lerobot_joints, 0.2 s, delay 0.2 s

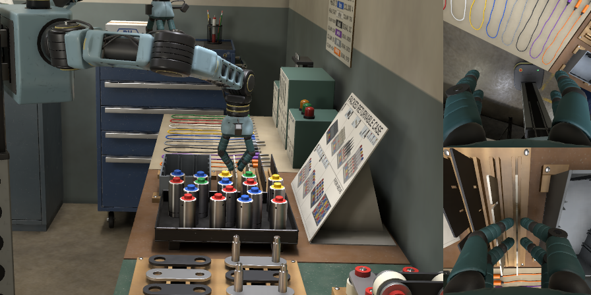R joints 96 57 -113 95 -88 71 62, 490 -301 77, 0 0 -100, -91 42 1, 9, tips 19 -12 131, 19 13 131, -19 13 131, -19 -13 131. L joints 124 42 -103 96 -64 97 -37, 464 173 337, 0 0 -100, 0 -100 0, 112, tips 19 66 131, 19 -66 131, -19 -66 131, -19 66 131. Torso joints 702. Base. Camera -364 -1911 603, 43 86 -26, 90 -44 3
{"right_j1.pos": 95.6, "right_j2.pos": 57.1, "right_j3.pos": -113.3, "right_j4.pos": 95.0, "right_j5.pos": -88.2, "right_j6.pos": 71.2, "right_j7.pos": 62.0, "right_grip.pos": 8, "right_thumb_x.pos": 18.6, "right_thumb_y.pos": -12.3, "right_thumb_z.pos": 130.9, "right_index_x.pos": 18.6, "right_index_y.pos": 12.6, "right_index_z.pos": 131.1, "right_middle_x.pos": -18.6, "right_middle_y.pos": 12.6, "right_middle_z.pos": 131.1, "right_ring_x.pos": -18.6, "right_ring_y.pos": -12.6, "right_ring_z.pos": 131.1, "left_j1.pos": 123.8, "left_j2.pos": 41.5, "left_j3.pos": -103.3, "left_j4.pos": 95.6, "left_j5.pos": -64.3, "left_j6.pos": 97.2, "left_j7.pos": -37.2, "left_grip.pos": 100, "left_thumb_x.pos": 18.6, "left_thumb_y.pos": 66.1, "left_thumb_z.pos": 131.0, "left_index_x.pos": 18.6, "left_index_y.pos": -66.1, "left_index_z.pos": 131.1, "left_middle_x.pos": -18.6, "left_middle_y.pos": -66.1, "left_middle_z.pos": 131.1, "left_ring_x.pos": -18.6, "left_ring_y.pos": 66.1, "left_ring_z.pos": 131.0, "t1.pos": 701.5, "forward.pos": 0.0, "left.pos": 0.0, "turn_left.pos": 0.0}

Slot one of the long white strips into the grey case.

{"right_j1.pos": 94.5, "right_j2.pos": 56.7, "right_j3.pos": -113.5, "right_j4.pos": 94.4, "right_j5.pos": -88.8, "right_j6.pos": 69.9, "right_j7.pos": 61.9, "right_grip.pos": 0, "right_thumb_x.pos": 18.6, "right_thumb_y.pos": -4.1, "right_thumb_z.pos": 131.0, "right_index_x.pos": 18.6, "right_index_y.pos": 4.8, "right_index_z.pos": 131.1, "right_middle_x.pos": -18.6, "right_middle_y.pos": 4.8, "right_middle_z.pos": 131.1, "right_ring_x.pos": -18.6, "right_ring_y.pos": -4.8, "right_ring_z.pos": 131.1, "left_j1.pos": 123.8, "left_j2.pos": 41.5, "left_j3.pos": -103.3, "left_j4.pos": 95.6, "left_j5.pos": -64.3, "left_j6.pos": 97.2, "left_j7.pos": -37.2, "left_grip.pos": 100, "left_thumb_x.pos": 18.6, "left_thumb_y.pos": 66.1, "left_thumb_z.pos": 131.0, "left_index_x.pos": 18.6, "left_index_y.pos": -66.1, "left_index_z.pos": 131.1, "left_middle_x.pos": -18.6, "left_middle_y.pos": -66.1, "left_middle_z.pos": 131.1, "left_ring_x.pos": -18.6, "left_ring_y.pos": 66.1, "left_ring_z.pos": 131.0, "t1.pos": 701.6, "forward.pos": -0.1, "left.pos": -0.2, "turn_left.pos": 0.0}
